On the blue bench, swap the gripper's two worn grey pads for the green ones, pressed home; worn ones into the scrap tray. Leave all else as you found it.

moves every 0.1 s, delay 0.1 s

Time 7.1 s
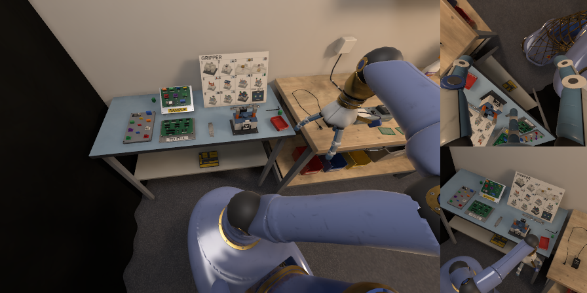C554 R588608339500600501411500454142t500418647i571541647m429541647e566547261

hold
B502500500
B508501500
B516503500
B523505500
B530506500
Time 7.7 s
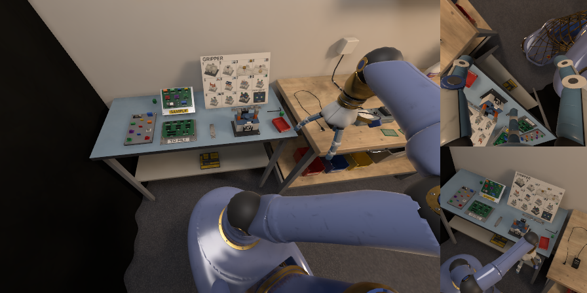C554 R588608339500600501411500454142t500418647i571541647m429541647e567547260

B536507500
B541508500
B545508500
B548509501
B550510501
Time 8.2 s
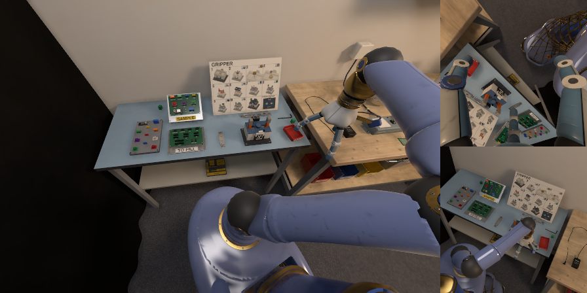C554 R588608339500600501411500454142t500418647i571541647m429541647e568547259

B550510500
B549509500
B546508500
B543508500
B537507500
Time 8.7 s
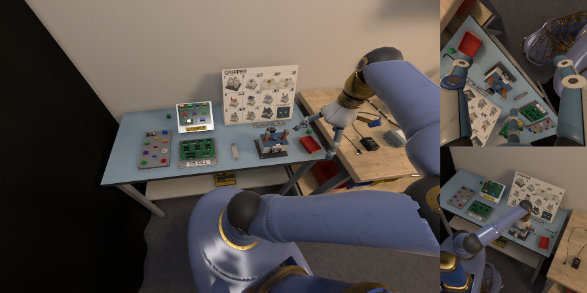C554 R588608339500600501411500454142t500418647i571541647m429541647e568547258

B531506500
B525505500
B518503500
B511502500
hold
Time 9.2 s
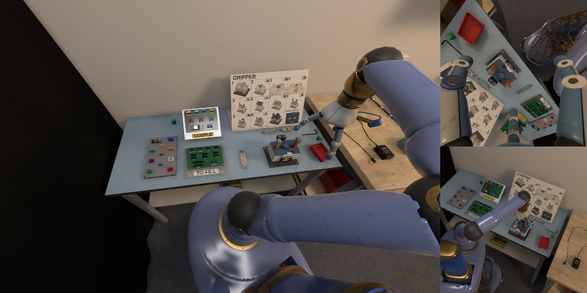C554 R588608339500600501411500454142t500418647i571541647m429541647e567547260

hold
hold
hold
hold
hold
R500502505500508500500t500502500i498499500m502499500
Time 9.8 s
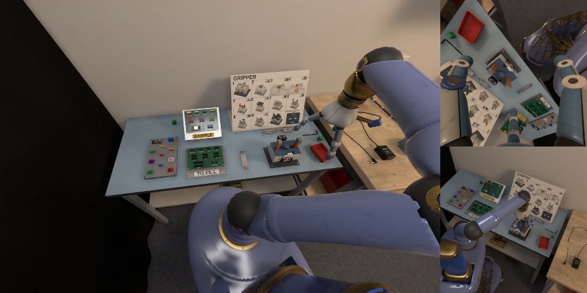C554 R588608339500600501411500454142t500418647i571541647m429541647e566547261

R500504510500517500500t500508500i493496500m507496500
R500504512500521500500t500512500i490494500m510494500
R500504511500522500500t500511500i491495500m509495500
R500504511500522499500t500508500i491495500m509495500
R500503511500523499500t500506500i491495500m509495500
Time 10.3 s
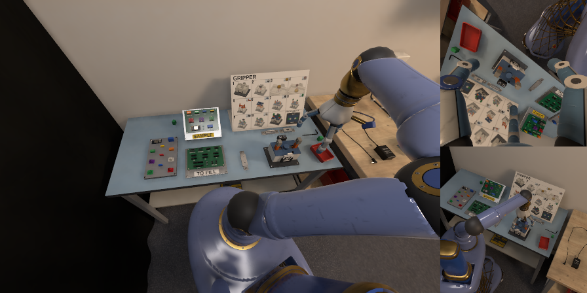C554 R588610344500600500402500481124t500430647i561535647m439535647e564544266

R500503509500523500500t500505500i491495500m509495500
R500504509501523500500t500505500i491495500m509495500
R500504509500523500500t500507500i491495500m509495500
R500504508500523500500t500508500i491494500m509494500
R500504508500522499500t500508500i490494500m510494500
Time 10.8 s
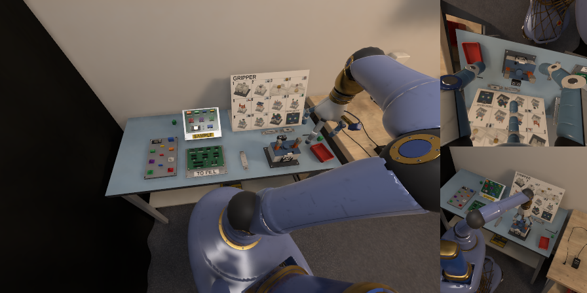C554 R588612349500600500403500525097t500440647i547527647m453527647e560541273

R500504508500523499500t500508500i490494500m510494500
R500504509500523500500t500508500i490494500m510494500
R500504508501522500500t500508500i489494500m511494500
R500505507501523500500t500510499i489494499m511494499
R500505507500523500500t500512499i489494499m511494499
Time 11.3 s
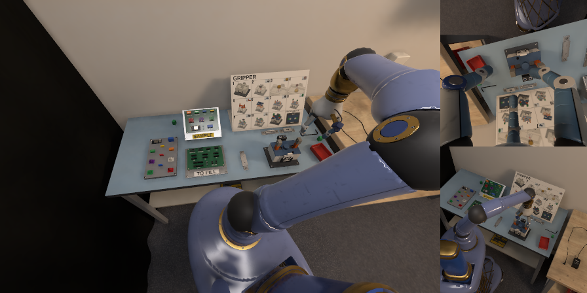C554 R588614354500600500422500563066t500453647i533519647m467519647e558540279

R500505508500523500500t500512500i495497500m505497500
R500506509500523500500t500512500i496498500m504498500
R500507508500523499500t500511500i498499500m502499500e496499511
R500508508500522499500t500505498i490494496m510494496e496499510
R499509506500520500500t500501500i499499500m501499500e499500508
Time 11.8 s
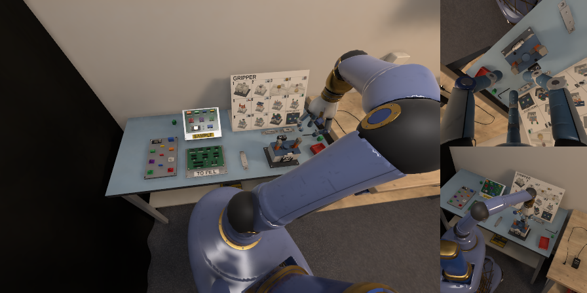C554 R588618358500600500457500590038t500471646i523513647m477513647e557540284

R500511505500518500500t500502499i498499499m502499499
R500512504501515500500t500510497i491495496m509495496
R500511502501510500500t500502501i502501501m498501501
R500506500500505500500t500502500i497498499m503498499
R500502500t500496502i507504503m493504503
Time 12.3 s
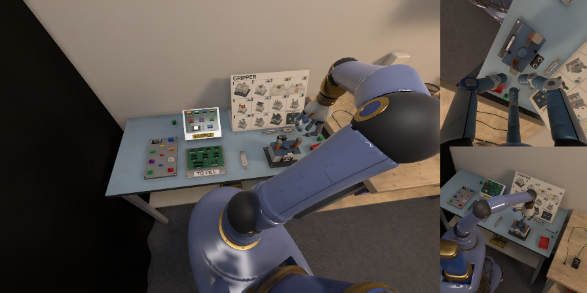C554 R588624361500600500486500599021t500479644i515509644m485509644e558540288

hold
R500500500
R500501500
R501507502
R502515503
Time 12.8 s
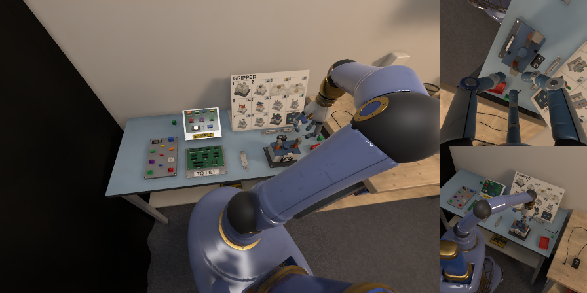C554 R588624361500600500488500599033t500475646i521512646m479512646e558541288

R503521504501501499500
R502524504
R502521503
R501516501
R500513500
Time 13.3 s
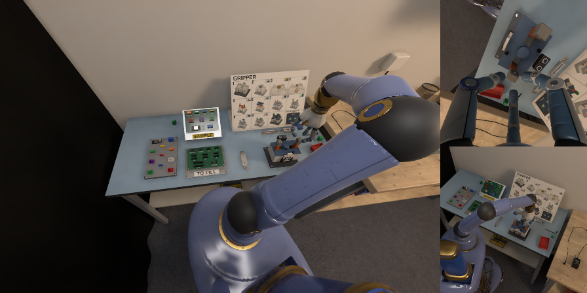C554 R590635362500600500489500599034t500475646i521512647m479512647e564544290

R499511500
R500507500
hold
hold
hold
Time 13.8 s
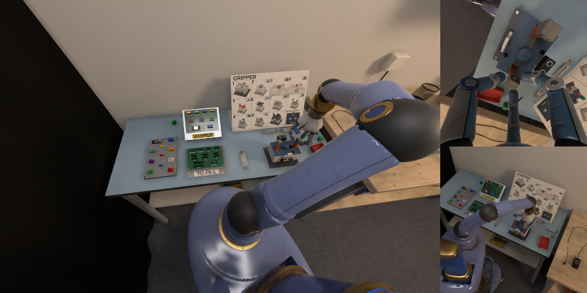C554 R590640363500600501489499599034t500475646i521512647m479512647e565546291

Rt500504500i496498500m504498500
hold
Rt500504500i496498500m504498500
Rt500504500i496497500m504497500
Rt500504500i496497500m504497500
Rt500504500i496497500m504497500
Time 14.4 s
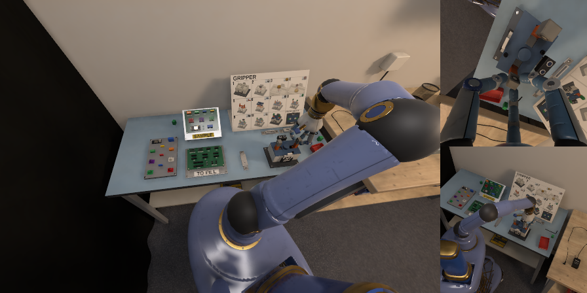C554 R590640363501600501489499599024t500480646i517510647m483510647e565546291

Rt500502500i495498500m502499500
Rt500503499i495498498m505498498
Rt500507496i490495494m511494494
Rt500512494i484491490m517491490
R500499500t500512494m517491490
R500497500
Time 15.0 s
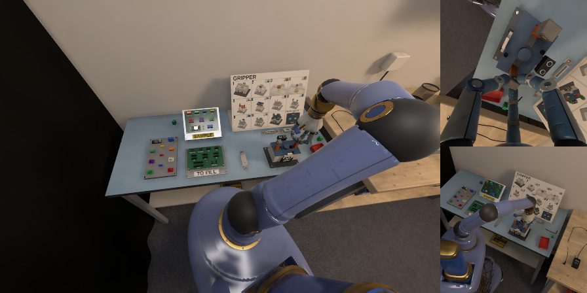C554 R590640363501600501489499599016t500484646i514507646m485508646e565546291

R500492500t500510495e494496500
R500486500i484493491
R499484500m516494491
R500484500
R506487500500503500500
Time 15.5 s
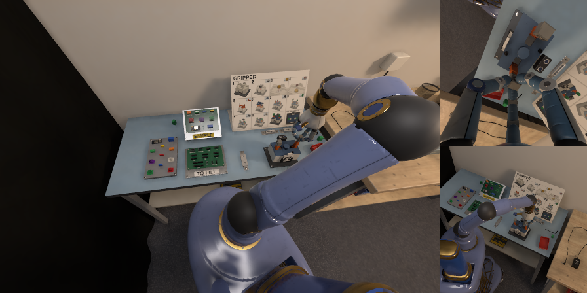C554 R590636363501600501489499599013t500486645i514506646m486506646e563544291

R515493499499506499500t500507497i483495491m516495492
R527502499499511498500
R537511498499516498500
R543518497498521497500e528522505
R545522498498525496500e531528505
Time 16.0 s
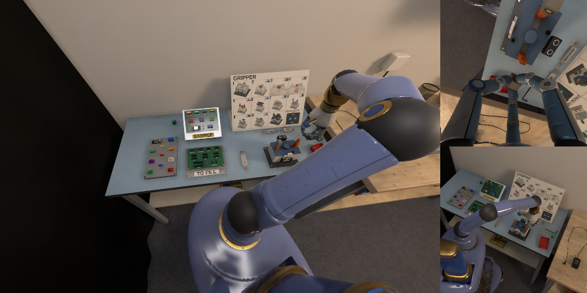C554 R601634362502600499505501600013t500487645i514506646m486506646e566546292

R545525498498526495500i483496491m517495491e530531507
R543527498497526495500e530535509
R541528498497525496500e528537510
R538529499497521496500e523536512
R529527499498516497500e517530510
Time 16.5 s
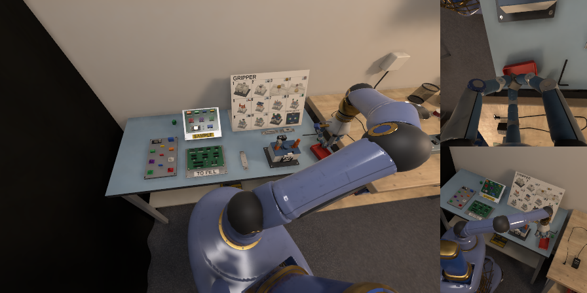C554 R624647360506599491550505586013t500487645i513506646m486506646e583565296

R516523499499510498500t500506497i482495491m518496491e512522505
R507515499500505498500e508514500
R502506500i482496490
hold
hold
